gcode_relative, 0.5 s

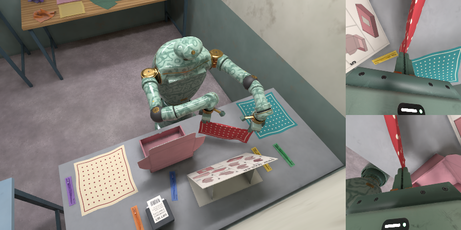R 497 -29 982, 0 0 -100, 82 -57 0, 2. L 658 191 981, -1 -1 -100, -82 58 0, 2. Base. Camera 1017 -471 2039, -50 22 -84, 39 92 1

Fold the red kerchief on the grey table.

T1 G91 G1 X-2.9 Y-1.6 Z0.3 A0.0 B-0.1 C-4.2 S0.0
T2 G91 G1 X12.8 Y-13.4 Z-0.9 A0.3 B0.0 C-3.7 S0.0
